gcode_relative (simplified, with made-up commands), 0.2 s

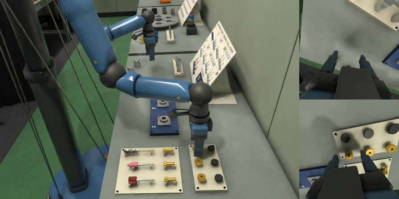R 423 -499 50, 0 0 -100, -27 -96 0, 69. L 439 216 89, 0 0 -100, 0 -100 0, 69. Base. Camera 131 -1085 707, 18 80 -57, 97 -25 -5

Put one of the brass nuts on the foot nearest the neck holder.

T1 G91 G1 X-0.1 Y0.2 Z-6.6 A0.0 B0.0 C0.0 S44.2
